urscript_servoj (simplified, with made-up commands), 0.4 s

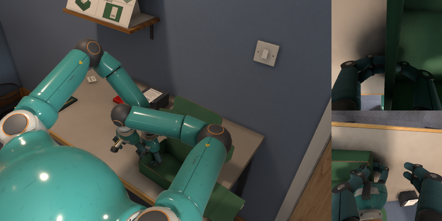R joints 113 17 -78 102 70 -84 12, 393 157 103, 27 15 -95, -15 98 11, 76, tips 0 -47 145, 12 46 147, -12 46 146. L joints 131 46 -128 110 -79 42 -14, 448 117 10, 0 0 -100, -2 -100 0, 4, tips 0 12 128, 12 -9 130, -12 -9 130. Torso joints 407. Base. Camera -128 -407 871, 63 49 -61, 63 -78 2
right: servoj([1.9725, 0.3052, -1.3553, 1.7811, 1.2262, -1.4612, 0.2110])
right: rq_move(102)
right: set_thumb([0.000, -0.047, 0.145])
right: set_index([0.012, 0.046, 0.147])
right: set_middle([-0.012, 0.046, 0.146])
left: servoj([2.2918, 0.8092, -2.2384, 1.9193, -1.3729, 0.7393, -0.2419])
left: rq_move(247)
left: set_thumb([0.000, 0.012, 0.128])
left: set_index([0.012, -0.009, 0.130])
left: set_middle([-0.012, -0.009, 0.130])
set_torso([0.407])
set_base([0.000, 0.000, 0.0000])

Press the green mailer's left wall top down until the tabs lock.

right: servoj([1.9657, 0.3044, -1.3673, 1.7767, 1.2155, -1.4552, 0.1990])
right: set_thumb([0.000, -0.047, 0.146])
right: set_middle([-0.012, 0.045, 0.147])
left: servoj([2.2919, 0.8101, -2.2386, 1.9204, -1.3739, 0.7381, -0.2422])
left: rq_move(255)
left: set_thumb([0.000, -0.001, 0.121])
left: set_index([0.012, 0.004, 0.122])
left: set_middle([-0.012, 0.004, 0.122])
set_base([0.000, 0.000, -0.0001])
